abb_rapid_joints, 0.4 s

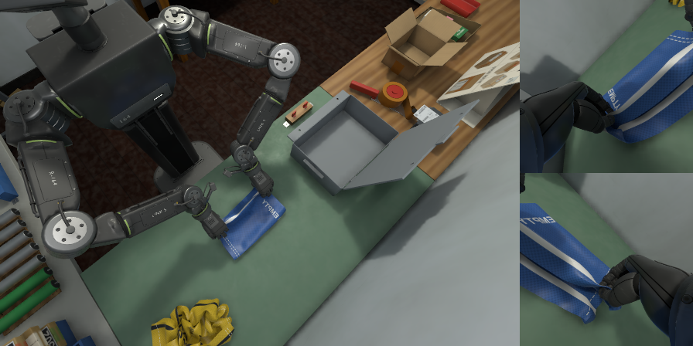R joints 84 23 -123 105 27 -65 111, 509 -55 62, 7 0 -100, 100 1 7, 0, tips 13 36 102, 17 46 105, 4 46 104, -11 43 103, -23 44 92. L joints 83 39 -122 111 22 -61 105, 505 136 63, 7 0 -100, -100 -1 -7, 0, tips 13 -36 103, 18 -48 105, 3 -46 104, -11 -43 102, -23 -43 92. Torso joints 781. Base. Camera 694 -36 951, -26 23 -94, 67 74 -1
T_ROB_R: MoveAbsJ [84.3,23.3,-123.2,104.8,27.1,-64.7,110.9], vmax, fine, tool0;
T_ROB_R: g_MoveTo 0.0;
T_ROB_R: Set_thumb [12.5,36.2,102.3];
T_ROB_R: Set_index [17.2,46.4,104.6];
T_ROB_R: Set_middle [3.5,46.1,104.5];
T_ROB_R: Set_ring [-11.0,43.0,102.6];
T_ROB_R: Set_little [-23.1,44.2,92.0];
T_ROB_L: MoveAbsJ [82.7,38.6,-121.7,110.8,21.5,-61.0,105.2], vmax, fine, tool0;
T_ROB_L: g_MoveTo 0.0;
T_ROB_L: Set_thumb [13.3,-36.0,102.8];
T_ROB_L: Set_index [17.5,-47.5,105.0];
T_ROB_L: Set_middle [3.4,-45.9,104.4];
T_ROB_L: Set_ring [-10.8,-42.6,102.1];
T_ROB_L: Set_little [-22.8,-43.4,91.6];
Set_torso [780.6];
Set_base [0.0,0.0,0.0];

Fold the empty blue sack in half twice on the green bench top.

T_ROB_R: MoveAbsJ [84.4,23.3,-122.8,100.8,28.4,-61.4,108.4], vmax, fine, tool0;
T_ROB_R: Set_thumb [13.2,39.8,101.2];
T_ROB_R: Set_index [16.8,42.7,103.8];
T_ROB_R: Set_middle [3.6,45.8,104.0];
T_ROB_R: Set_ring [-11.0,42.9,102.6];
T_ROB_R: Set_little [-22.6,44.8,92.0];
T_ROB_L: MoveAbsJ [83.1,36.3,-121.5,106.3,23.6,-58.5,104.1], vmax, fine, tool0;
T_ROB_L: Set_thumb [13.3,-41.3,100.7];
T_ROB_L: Set_index [16.9,-42.9,103.7];
T_ROB_L: Set_middle [3.5,-45.4,104.4];
T_ROB_L: Set_ring [-10.8,-42.9,102.1];
T_ROB_L: Set_little [-22.7,-43.3,91.6];
Set_base [-14.8,4.1,0.0];
